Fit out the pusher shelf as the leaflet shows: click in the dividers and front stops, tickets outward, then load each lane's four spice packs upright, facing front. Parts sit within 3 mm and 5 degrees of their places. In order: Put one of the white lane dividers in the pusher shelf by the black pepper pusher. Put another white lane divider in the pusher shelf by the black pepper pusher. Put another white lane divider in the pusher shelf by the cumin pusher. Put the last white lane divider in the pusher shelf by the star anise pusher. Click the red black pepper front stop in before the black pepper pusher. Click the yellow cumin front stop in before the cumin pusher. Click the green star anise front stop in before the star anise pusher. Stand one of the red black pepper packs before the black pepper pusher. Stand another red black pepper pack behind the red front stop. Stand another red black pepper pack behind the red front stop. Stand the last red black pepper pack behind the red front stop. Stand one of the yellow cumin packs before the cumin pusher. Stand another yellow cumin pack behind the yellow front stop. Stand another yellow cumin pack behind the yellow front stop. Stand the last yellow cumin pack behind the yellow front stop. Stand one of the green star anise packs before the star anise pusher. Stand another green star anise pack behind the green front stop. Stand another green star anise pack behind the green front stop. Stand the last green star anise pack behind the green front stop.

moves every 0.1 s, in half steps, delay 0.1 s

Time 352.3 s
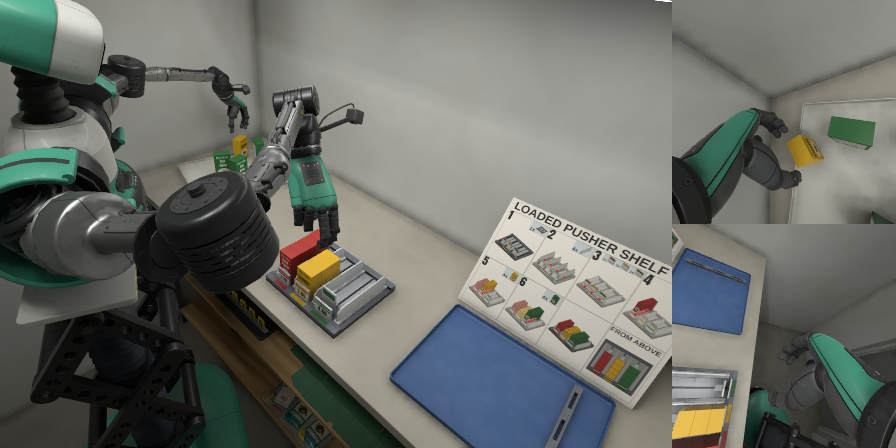C536 R499606395499599516535516408051t515514624i524580626m506580625r490540566l478539560e475559329 L413655613493599486465485408063t515492624i524414625m507414625r490460566l478461560e359586530

hold
L504506499
L510516497
L508528497500500497500
L503536498e511502502
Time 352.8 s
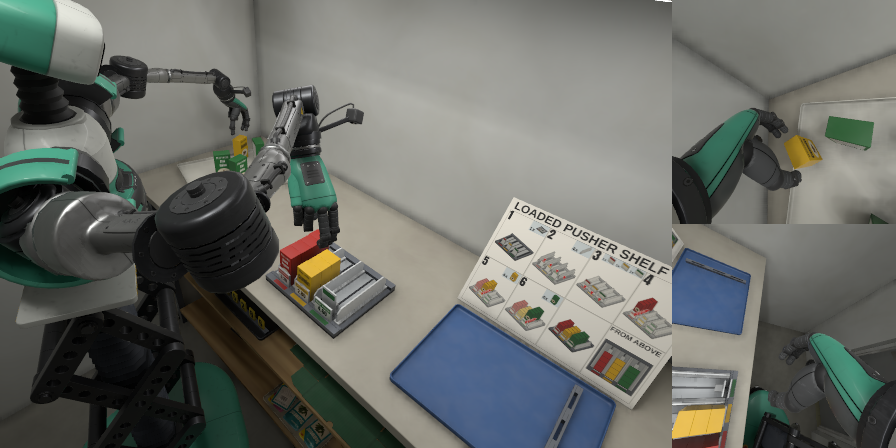C536 R499606395499599516535516408051t515514624i524580626m506580625r490540566l478539560e475559329 L414657613493599486464485408063t515492624i524414625m507414625r490460566l478461560e360587530

L500536500500500500500e514504499
L500530500
L497528500
L500518500
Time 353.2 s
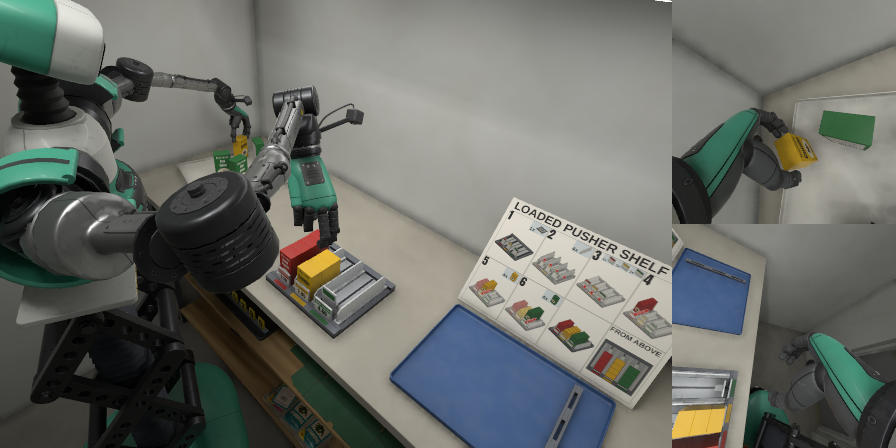C536 R499606395499599516535516408051t515514624i524580626m506580625r490540566l478539560e475559329 L414665613493599486464485408063t515492624i524414625m507414625r490460566l478461560e363588530

L500510500
L500506500
hold
hold
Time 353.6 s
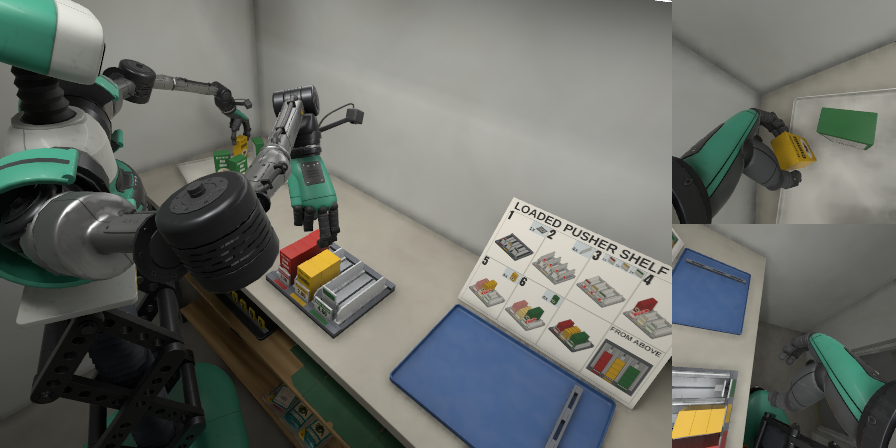C536 R499606395499599516535516408051t515514624i524580626m506580625r490540566l478539560e475559329 L414667613493599486464485408063t515492624i524414625m507414625r490460566l478461560e364590530

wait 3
Lt500494500i500505500m500505500
hold
Li500505500m500505500
Lt500496500i500505500m500505500
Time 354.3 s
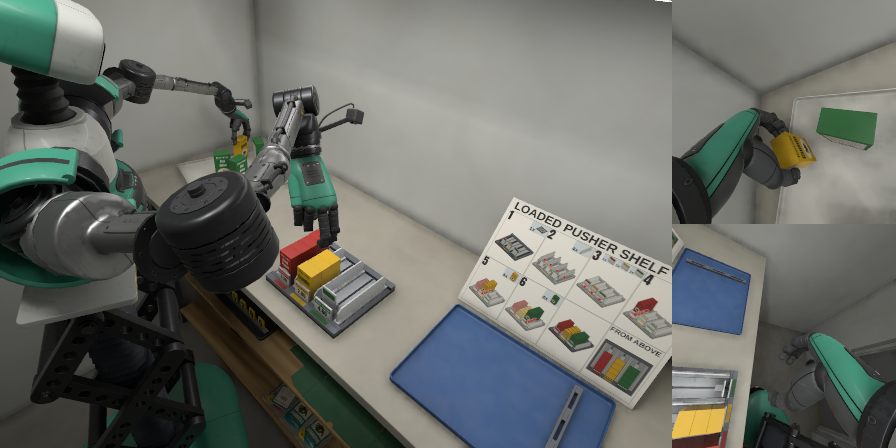C536 R499606395499599516535516408051t515514624i524580626m506580625r490540566l478539560e475559329 L414667613493599487464485408054t515488624i524418625m507418625r490460566l478461560e364590530

Lt500496500i500505500m500505500
Li500505500m500502500
Lt500493499m500503499
Lt502477495i499510498m499510497r500500498l501500498
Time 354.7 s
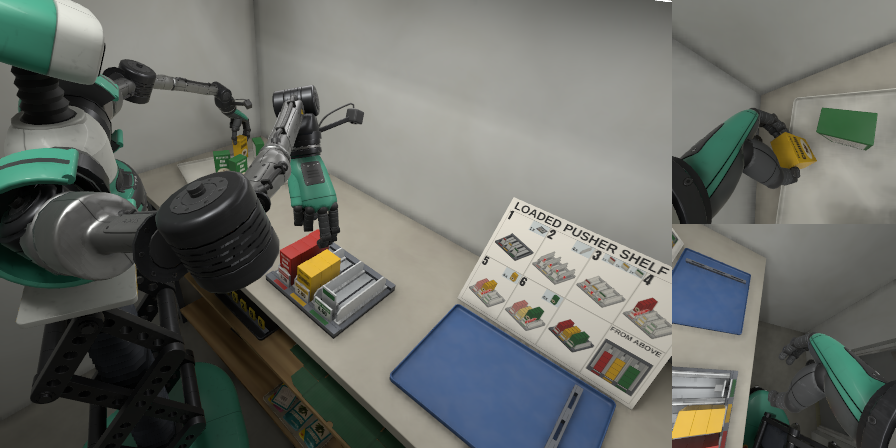C536 R499606395499599516535516408051t515514624i524580626m506580625r490540566l478539560e475559329 L414667613494599487464485408050t515487625i524422626m507421626r490460566l478461560e364590530

Lt503462489i498518496m499518494r500500497
Lt504459487i498521496m499520494l501500497
Lt504459486i498523495m500523493r500500497
Li498524495r500500497l501500498
